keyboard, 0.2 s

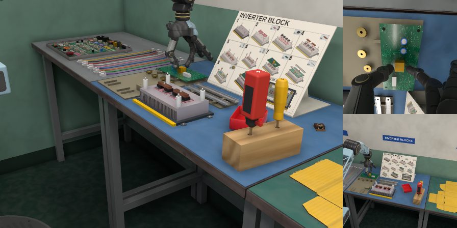R 42 406 1473, -1 100 0, 84 1 55, 32, tips 0 -28 176, 30 124 157, 0 26 178, -30 124 157. Base. Camera 457, 0 40 92, 100 0 0

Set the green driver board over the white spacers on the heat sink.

> d1 f10 w1
